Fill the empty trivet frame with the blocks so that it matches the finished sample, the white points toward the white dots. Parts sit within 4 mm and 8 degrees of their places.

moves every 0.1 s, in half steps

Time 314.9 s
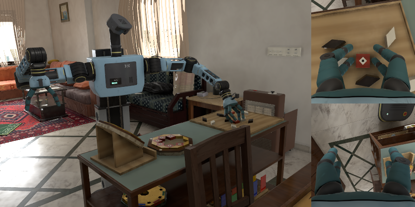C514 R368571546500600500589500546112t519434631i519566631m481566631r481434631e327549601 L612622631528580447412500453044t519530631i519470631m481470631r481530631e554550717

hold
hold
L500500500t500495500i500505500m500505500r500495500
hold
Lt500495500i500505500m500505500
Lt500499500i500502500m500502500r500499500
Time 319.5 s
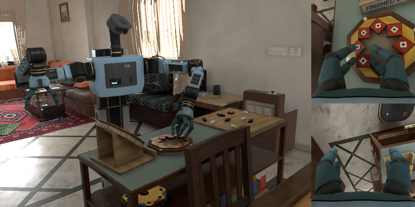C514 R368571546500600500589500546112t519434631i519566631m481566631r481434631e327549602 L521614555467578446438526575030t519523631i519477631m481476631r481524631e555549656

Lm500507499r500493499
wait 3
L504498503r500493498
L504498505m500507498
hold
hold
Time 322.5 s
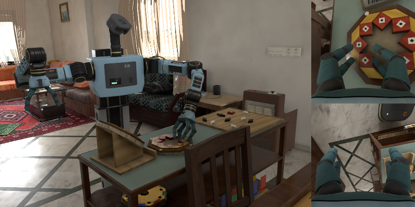C514 R368571546500600500589500546112t519434631i519566631m481566631r481434631e327549602 L524618553467578446439526575044t519530631i519470631m481471631r481531631e554552655

L499496503
L497492504
L498476505e502484499
L502462510501498502500r500499500e505474506
L523456534501486502500e518466533
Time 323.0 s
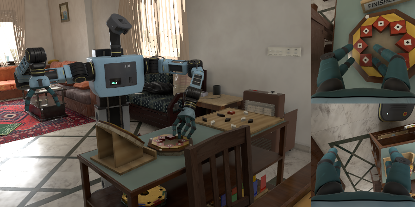C514 R368571546500600500589500546112t519434631i519566631m481566631r481434631e327549602 L523615554467577446439526575044t519530631i519470631m481470631r481531631e555549656

L545462563502472504500
L566472588502462504500
L577482605504456505500
L582490612504456505500
L583496613505456506500
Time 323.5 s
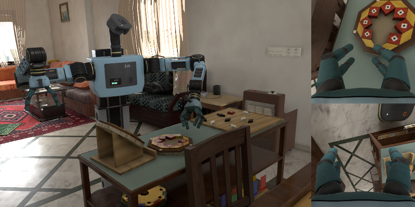C514 R368571547500600500589500546112t519434631i519566631m481566631r481434631e327549602 L537609571480578440421523556044t519530631i519470631m481470631r481530631e561543676

L583500613503456507500
L583500613503454507500
L581500614503454507500
L581500614503456507500
L584500615503456507500
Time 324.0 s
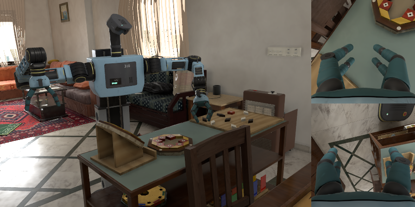C514 R368571547500600500589500546112t519434631i519566631m481566631r481434631e327549602 L557609598498578438404517524044t519530631i519470631m481470631r481530631e559546704

L584502615503456507500
L584502615503456507500
L584500615503456505500e444526593
L582500616501456506500
L581502614501456506500
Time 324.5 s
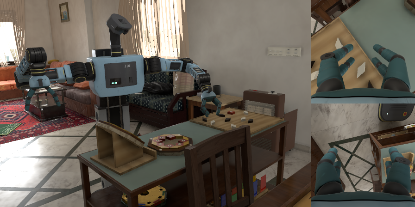C514 R368571547500600500589500546112t519434631i519566631m481566631r481434631e327549601 L576609623514579440401512491044t519530631i519470631m481470631r481530631e549551726

L581502614501456506500
L584502615501458506500
L584502615499458507500e449514546
L584502615499456507500e453512540
L582502616498456505500e457516531
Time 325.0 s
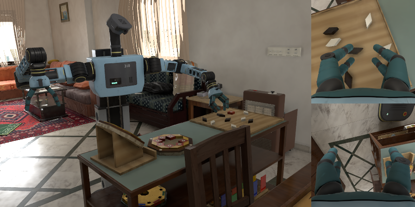C514 R368571547500600500589500546112t519434631i519566631m481566631r481434631e327549601 L594609647528580446408506461044t519530631i519470631m481470631r481530631e537554738

L582502616498456505500e464510526
L581504614498456505500e470506521
L582508612498456505500e478504515
L580514608497458504500e486504509
L574520600499460503500e493506503
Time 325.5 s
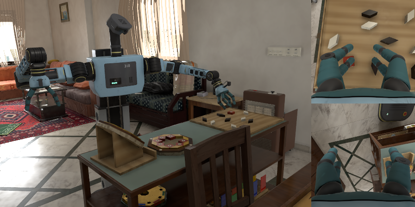C514 R368571547500600500589500546112t519434631i519566631m481566631r481434631e327549601 L611611669539580455423501436044t519530631i519470631m481470631r481530631e531556742

L554530576498470501500
L534534548500480500500
L516526524
L506512508
hold
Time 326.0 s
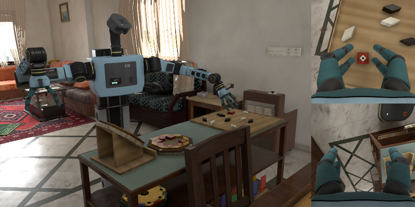C514 R368571547500600500589500546112t519434631i519566631m481566631r481434631e327548601 L619616679545580460434500425044t519530631i519470631m481470631r481530631e531557742

L498500501500498500500
hold
hold
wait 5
L497500499
hold
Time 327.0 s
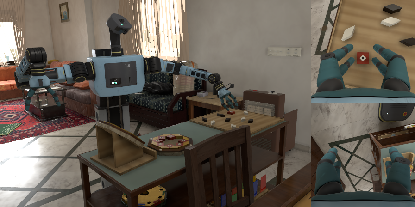C514 R368571547500600500589500546112t519434631i519566631m481566631r481434631e327548601 L619616679545580460434500425044t519530631i519470631m481470631r481530631e531557742

hold
hold
L501512502499502498500
L502526504499504498500
L502532504
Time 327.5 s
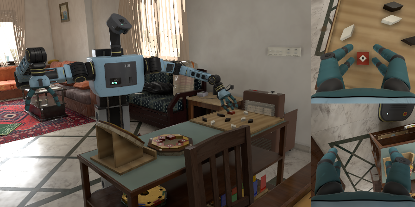C514 R368571547500600500589500546112t519434631i519566631m481566631r481434631e327548601 L619619679545580460433500426044t519530631i519470631m481470631r481530631e531557742

L499528503
hold
L498506501
hold
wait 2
Lt500495500i500505500m500505500r500495500
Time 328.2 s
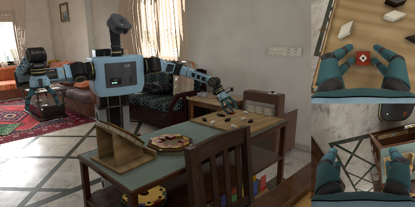C514 R368571547500600500589500546112t519434631i519566631m481566631r481434631e327548601 L619622679545580459433500426044t519530631i519470631m481470631r481530631e532558741

L498500501500502500500
Li500505500r500495500
Lt500497500i500505499m500504499r500495499
Lt500487496i500521493m500520494r500479494
L499498503t500477491i500534484m500534485r500466484
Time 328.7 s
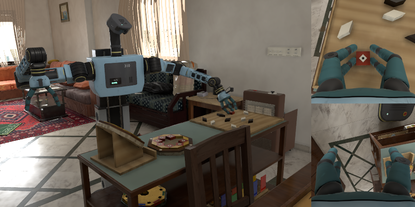C514 R368571547500600500589500546112t519434631i519566631m481566631r481434631e327548601 L618622679544580459432500427027t519522630i519479630m481476630r481524631e532558741

L498492501t500478490i500533482m500536482r500464482
L498482501t500509504i500486505m500499501r500500501
L500468500r500501501e494498505
L501460502t500513505e492498506
L499468503i500489503e496502502
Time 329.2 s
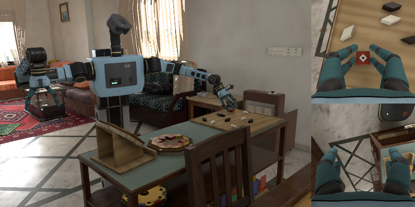C514 R368571547500600500589500546112t519434631i519566631m481566631r481434631e327549601 L618617680544580459432500426027t519522631i519479631m481475631r481525632e531557742

Lr500498500
hold
Lm500502500
Lr500497499
L497498499500498500500
L490488489502494499500m500503499
